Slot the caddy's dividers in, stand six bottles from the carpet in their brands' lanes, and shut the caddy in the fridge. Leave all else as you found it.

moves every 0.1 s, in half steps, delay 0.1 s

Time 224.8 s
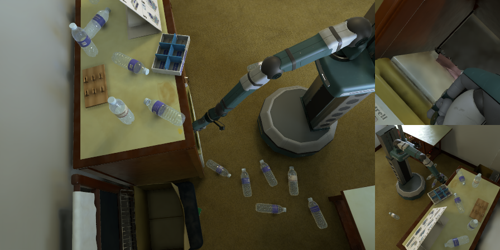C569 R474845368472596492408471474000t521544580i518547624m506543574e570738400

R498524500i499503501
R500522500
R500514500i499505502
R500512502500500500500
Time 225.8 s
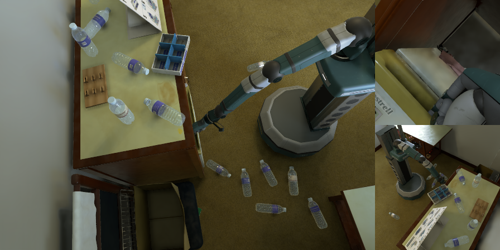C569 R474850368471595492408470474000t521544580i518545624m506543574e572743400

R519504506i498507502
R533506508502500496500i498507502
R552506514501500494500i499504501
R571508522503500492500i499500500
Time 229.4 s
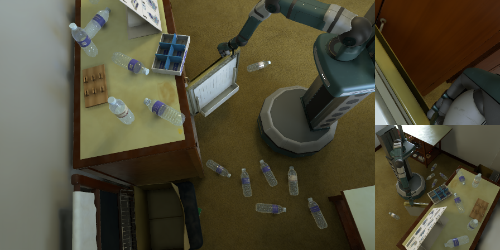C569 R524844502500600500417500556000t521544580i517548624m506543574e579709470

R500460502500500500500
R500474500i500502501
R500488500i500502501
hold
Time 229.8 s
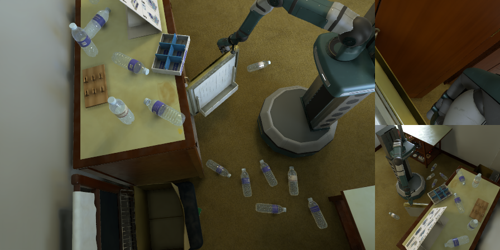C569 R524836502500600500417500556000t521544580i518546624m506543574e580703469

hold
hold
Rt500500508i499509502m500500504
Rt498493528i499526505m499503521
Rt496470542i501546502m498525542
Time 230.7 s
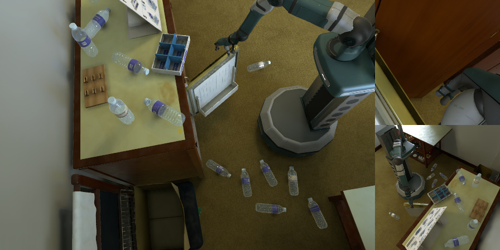C569 R524836502500600500417500556090t515493624i520598626m504598626e580703469

Rm500508500
hold
Rm500503500
hold
R500496498t500514502i501495500m500492500
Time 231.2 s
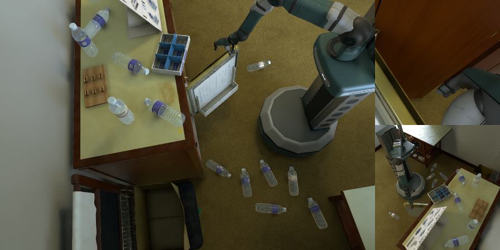C569 R524836502500600500417500556096t515488623i520601626m504606626e580703469

R495484491502498502500t500518502i501491500m500488500
R491466479502496504500t500516501m500489500
R486442465505492505500t500511500i500496498m500489500
R481422456505490507500t500511500i500494499m500488500
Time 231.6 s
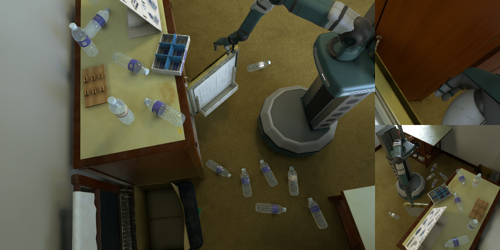C569 R522829498497600502415496553072t515506625i521592626m504594626e579696466

R477408446505488509500t500514500i500490500m500488500
R475400441505488509500t500512500i500488500m500488500
R475398439505488509500t500510500i500489500m500488500
R473400439505488509500t500509500i500489500m500488500
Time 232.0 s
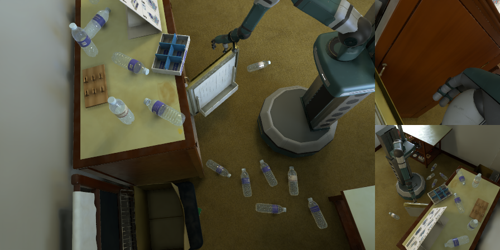C569 R517807486489599506412488545044t515520625i521579626m504578626e581678457

R473400439505488511500t500503500i500488500m500489500
R470398437505486511500t500502499i500497499m500498499
R471400439503486510500i500497500m500498500
R469400439503488510500t500501500i500498500m500499500
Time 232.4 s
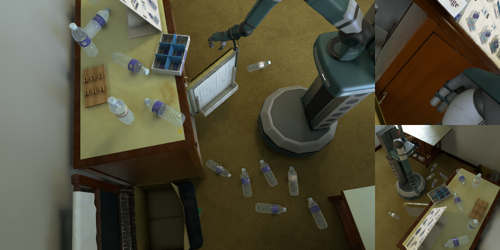C569 R510785474480598509409478535032t515524624i521571625m504570625e587662447

R467400440503488512500t501505499i500494499m500496499
R463400440503486512500t501509499i500493499m500496499
R461402440503486510500t500499500i500499500m500499500
R456404439503486510500t500501500i500499500m500499500
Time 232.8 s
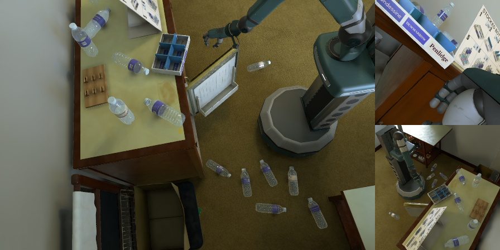C569 R502763461471595509408470526021t516530623i521565625m504567625e596651438

R448410440501488512500t499497501i500502501m500501501
R441418441501488510500
R429430442501488508500
R419442445501488506500t500499500
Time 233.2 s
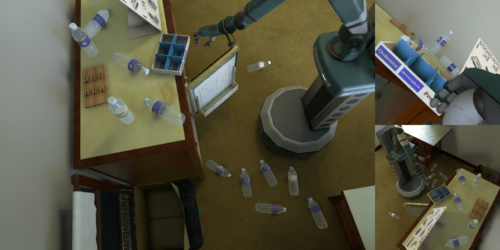C569 R489745449464593507409463517025t515527624i521567626m504568626e599647432

R414460452500490504500
R421474461498492504500
R440488473
R464496484500498502500
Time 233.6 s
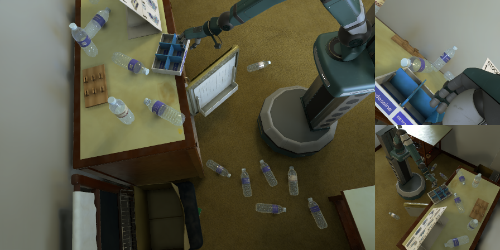C569 R473739441462592505408461511026t515526624i521567626m504568626e593652429

R483500490500498502500
hold
hold
hold
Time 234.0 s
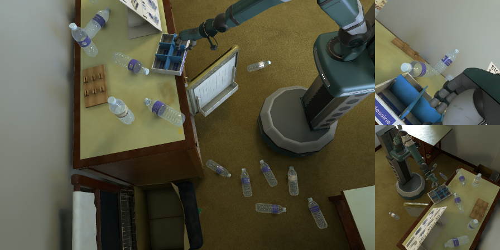C569 R471739439461592505409461511026t515526624i521567626m504568626e591653429

hold
R502508502
R502518502
R502530502
R502540504
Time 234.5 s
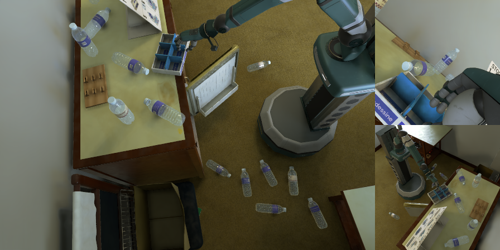C569 R471741439461592505409461511026t515526624i521567626m504568626e590655429

R502544504500500498500
R502542502
R502536500
R500532500
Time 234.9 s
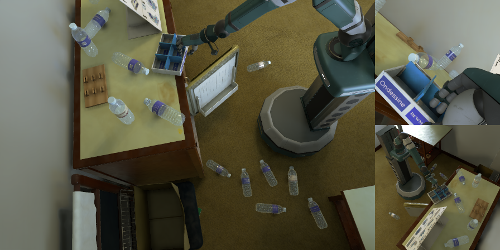C569 R472751440462592505408462511026t515526624i521567626m504568626e587658430

R500522500
R500514500
hold
R500502500
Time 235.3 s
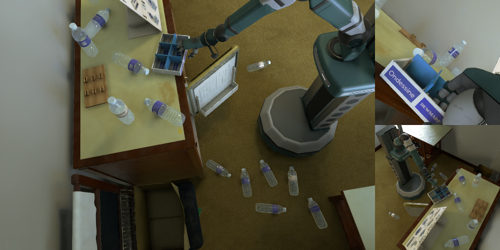C569 R472755440462592505408461511026t515526624i521567626m504568626e585660430

hold
hold
Rt500504501i500494500m500494500
Rt500504501
Rt500505500i500493500m500494500
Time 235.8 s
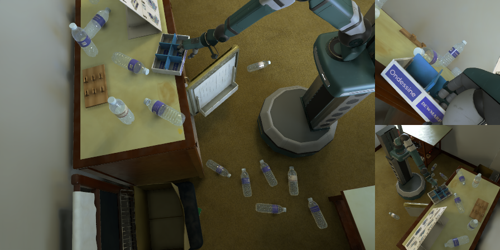C569 R472755440462592505408461511020t515528625i521563626m504563626e585660430

Rt500507500i500493500m500494500
Rt500506500i500493500m500494500
Rt500506500i500493500m500494500
Rt500506499i500498499m500494499
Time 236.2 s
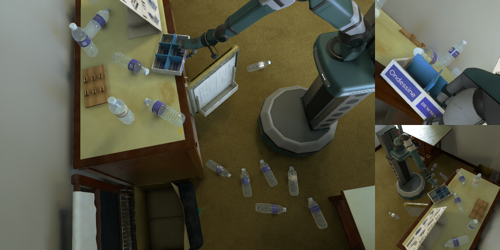C569 R472755440462592505408461511006t515535625i521557627m504557626e585660430

Rt500506500i500500499m500494500
Rt500502499i500496498m500499499
Rt501512495i499487496m500497497
Rt503523489i498480492m501493495
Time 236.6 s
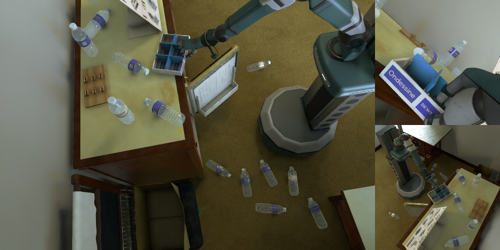C569 R472755440462592505408462511001t515538625i521555625m504554625e585660430

Rt504531484i498477489m501490494
hold
R500498500500500502500t503530486i495479490m500491496
R500492500
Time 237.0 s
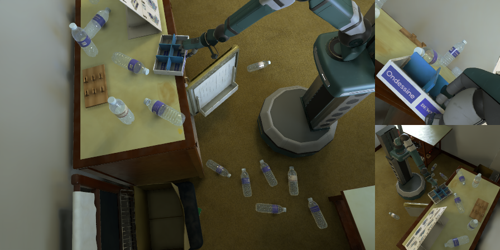C569 R472755440462592505408461511000t515539624i521553625m505553624e585660430

R502486500500500504500t504529486m500490495
R502476500501500508500
R502468500501500510500
R502464500501500510500
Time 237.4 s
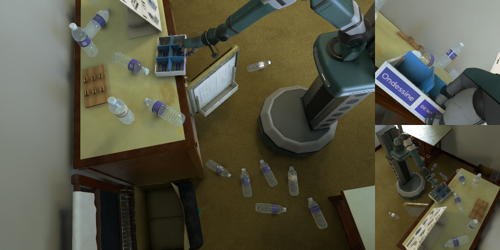C569 R472751440458591505410458511000t514539624i522552625m505554626e587658430

R502464500501500510500
R502472500501500508500
R500482500501500506500t506529486m500488493
hold
